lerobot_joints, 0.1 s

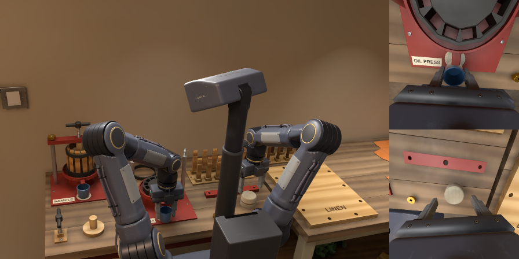R joints 4 0 2 118 -22 63 -2, 334 -274 84, 0 0 -100, 19 -98 0, 82. L joints -13 20 25 123 -29 56 58, 305 66 39, 0 0 -100, -1 -100 0, 46. Torso joints 430. Base. Camera -809 387 988, 83 -30 -46, -31 -95 7
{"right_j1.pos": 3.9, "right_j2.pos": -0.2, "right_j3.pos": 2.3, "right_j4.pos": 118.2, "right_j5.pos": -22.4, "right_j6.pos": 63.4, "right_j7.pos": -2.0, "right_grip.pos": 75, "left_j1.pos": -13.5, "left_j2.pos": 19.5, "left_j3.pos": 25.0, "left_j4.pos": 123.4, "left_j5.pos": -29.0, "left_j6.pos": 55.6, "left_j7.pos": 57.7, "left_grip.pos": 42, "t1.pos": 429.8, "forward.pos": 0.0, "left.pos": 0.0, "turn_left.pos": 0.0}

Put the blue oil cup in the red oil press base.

{"right_j1.pos": 3.9, "right_j2.pos": -0.2, "right_j3.pos": 2.3, "right_j4.pos": 118.2, "right_j5.pos": -22.4, "right_j6.pos": 63.4, "right_j7.pos": -2.1, "right_grip.pos": 75, "left_j1.pos": -13.2, "left_j2.pos": 20.0, "left_j3.pos": 24.7, "left_j4.pos": 123.0, "left_j5.pos": -29.4, "left_j6.pos": 55.5, "left_j7.pos": 57.4, "left_grip.pos": 36, "t1.pos": 429.8, "forward.pos": -0.1, "left.pos": 0.0, "turn_left.pos": 0.0}
